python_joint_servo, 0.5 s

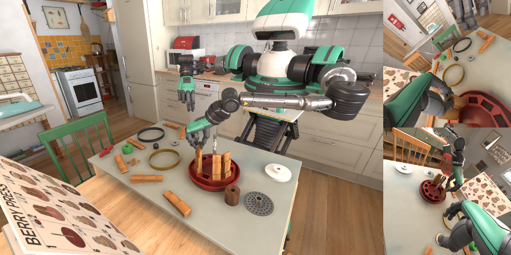R joints 53 75 -37 126 89 -68 0, 425 -209 302, 1 0 -100, 70 72 1, 44, tips 15 17 124, 24 77 125, 7 76 125, -9 40 66, -21 39 59. L joints 87 24 -82 75 95 -56 -22, 569 -29 233, 1 -3 -100, -37 93 -3, 3, tips 17 -34 124, 25 -53 126, 9 -52 125, -10 -43 56, -22 -42 51. Torso joints 281. Base. Camera 978 359 595, -62 -64 -45, -71 71 -3
right.servo_j([0.923, 1.317, -0.638, 2.194, 1.557, -1.190, -0.005])
right.gripper.move(0.044)
right.move_thumb(0.015, 0.017, 0.124)
right.move_index(0.024, 0.077, 0.125)
right.move_middle(0.007, 0.076, 0.125)
right.move_ring(-0.009, 0.040, 0.066)
right.move_little(-0.021, 0.039, 0.059)
left.servo_j([1.518, 0.419, -1.438, 1.312, 1.664, -0.974, -0.376])
left.gripper.move(0.003)
left.move_thumb(0.017, -0.034, 0.124)
left.move_index(0.025, -0.053, 0.126)
left.move_middle(0.009, -0.052, 0.125)
left.move_ring(-0.010, -0.043, 0.056)
left.move_little(-0.022, -0.042, 0.051)
torso.move(0.281)
base.move(0.000, 0.000, 0.000)

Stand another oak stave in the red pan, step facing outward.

right.servo_j([0.911, 1.320, -0.644, 2.162, 1.539, -1.173, -0.006])
right.gripper.move(0.038)
right.move_thumb(0.016, 0.022, 0.124)
right.move_index(0.024, 0.075, 0.125)
right.move_middle(0.007, 0.074, 0.125)
right.move_little(-0.021, 0.040, 0.059)
left.servo_j([1.512, 0.417, -1.439, 1.307, 1.662, -0.970, -0.381])
left.gripper.move(0.000)
left.move_thumb(0.016, -0.040, 0.122)
left.move_index(0.024, -0.050, 0.125)
left.move_middle(0.008, -0.049, 0.124)
left.move_ring(-0.010, -0.042, 0.056)
left.move_little(-0.021, -0.042, 0.051)
